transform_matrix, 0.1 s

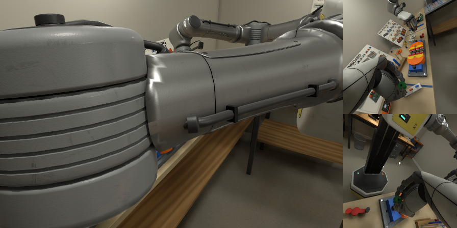R 531 -158 150, 0 0 -100, -70 71 0, 16, tips 16 33 134, 26 66 135, 6 65 135, -11 47 60. L 519 270 184, 0 0 -100, -58 81 0, 16, tips 16 -34 134, 26 -66 135, 7 -67 135, -11 -47 60. Base. Camera 98 682 533, 47 -76 -45, -85 -53 0
right matrix: -0.710 -0.705 -0.001 0.531 -0.705 0.710 0.000 -0.158 0.001 0.000 -1.000 0.150; gripper: 0.016; thumb: 0.016 0.033 0.134; index: 0.026 0.066 0.135; middle: 0.006 0.065 0.135; ring: -0.011 0.047 0.060
left matrix: -0.815 -0.580 0.002 0.519 -0.580 0.815 0.001 0.270 -0.002 -0.001 -1.000 0.184; gripper: 0.016; thumb: 0.016 -0.034 0.134; index: 0.026 -0.066 0.135; middle: 0.007 -0.067 0.135; ring: -0.011 -0.047 0.060
base: 0.000 0.000 0.000

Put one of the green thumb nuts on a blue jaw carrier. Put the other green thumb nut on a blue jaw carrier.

right matrix: -0.472 -0.881 0.004 0.533 -0.881 0.472 -0.008 -0.134 0.005 -0.007 -1.000 0.144; gripper: 0.001; thumb: 0.013 0.047 0.130; index: 0.024 0.059 0.133; middle: 0.006 0.058 0.132
left matrix: -0.815 -0.580 0.002 0.519 -0.580 0.815 -0.001 0.270 -0.001 -0.002 -1.000 0.184; gripper: 0.002; thumb: 0.017 -0.050 0.130; index: 0.025 -0.058 0.133; middle: 0.007 -0.059 0.132; ring: -0.012 -0.046 0.060
